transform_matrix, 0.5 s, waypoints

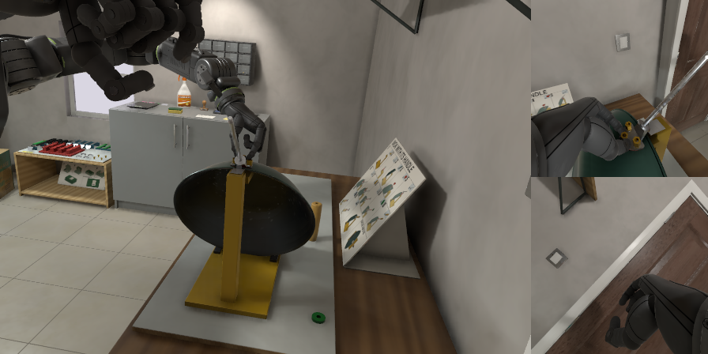R 602 -279 509, 64 0 -77, 77 0 64, 11, tips 14 23 91, 14 56 92, 5 36 62, -8 34 55, -17 33 50. L 566 216 312, -2 -52 -85, -100 1 2, 1, tips 13 -29 104, 14 -48 105, 5 -37 59, -8 -34 53, -18 -33 48. Base. Camera 701 -531 538, -11 94 -33, 99 15 8
right matrix: 0.002 0.769 0.639 0.602 1.000 0.000 -0.004 -0.279 -0.003 0.639 -0.769 0.509; gripper: 0.011; thumb: 0.014 0.023 0.091; index: 0.014 0.056 0.092; middle: 0.005 0.036 0.062; ring: -0.008 0.034 0.055; little: -0.017 0.033 0.050
left matrix: 0.002 -1.000 -0.023 0.566 -0.854 0.011 -0.519 0.216 0.520 0.020 -0.854 0.312; gripper: 0.001; thumb: 0.013 -0.029 0.104; index: 0.014 -0.048 0.105; middle: 0.005 -0.037 0.059; ring: -0.008 -0.034 0.053; little: -0.018 -0.033 0.048
base: 0.000 0.000 0.000

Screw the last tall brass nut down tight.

right matrix: 0.002 0.769 0.639 0.603 1.000 0.000 -0.004 -0.278 -0.003 0.639 -0.769 0.509; index: 0.015 0.055 0.092; little: -0.018 0.033 0.050
left matrix: -0.361 -0.906 -0.220 0.568 -0.768 0.423 -0.481 0.215 0.529 -0.005 -0.849 0.314; gripper: 0.000; thumb: 0.013 -0.033 0.103; index: 0.015 -0.044 0.104; middle: 0.005 -0.037 0.057; ring: -0.008 -0.035 0.051; little: -0.017 -0.034 0.046
base: 0.000 0.000 0.001
